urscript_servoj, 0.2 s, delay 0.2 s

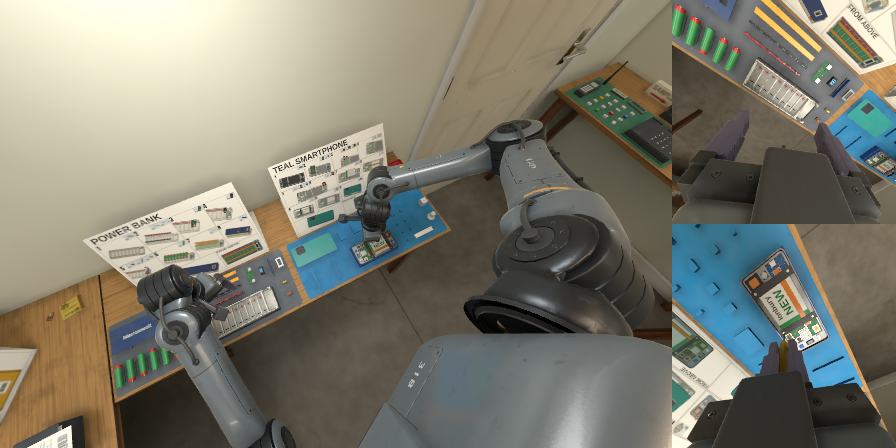R joints 26 67 -64 109 -61 -31 -104, 303 -358 91, 0 0 -100, -68 74 0, 13. L joints 17 -7 -16 94 -6 -112 23, 495 87 221, 0 0 -100, 0 -100 0, 94. Torso joints 594. Base. Head -52 66. Camera 197 -47 901, 25 -32 -91, -79 -62 0
servoj([0.4594, 1.1713, -1.1236, 1.8996, -1.0704, -0.5337, -1.8207]) # right
rq_move(220) # right
servoj([0.2958, -0.1293, -0.2785, 1.6376, -0.1020, -1.9592, 0.3985]) # left
rq_move(0) # left
set_torso([0.594])
set_base([0.000, 0.000, 0.0000])
set_head([-0.9056, 1.1524])

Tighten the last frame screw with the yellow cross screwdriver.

servoj([0.4636, 1.1657, -1.1341, 1.8886, -1.0615, -0.5338, -1.9261]) # right
rq_move(233) # right
set_base([0.000, 0.000, -0.0001])
